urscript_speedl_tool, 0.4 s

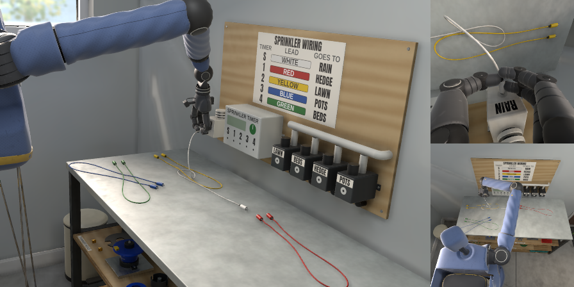R -29 518 2010, 1 97 23, -42 -20 89, 0, tips 0 -14 158, 15 3 159, -15 14 161. Base. Camera 1583, 2 27 96, 100 -6 0

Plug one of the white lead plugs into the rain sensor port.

speedl(in_tool([-0.027, 0.003, 0.002, 0.00, 0.00, 0.00]), a=5)
rq_move(255)
set_thumb([0.000, 0.000, 0.000])
set_index([0.000, 0.000, 0.000])
set_middle([0.000, 0.000, 0.000])
set_base([-0.001, 0.000, -0.001])
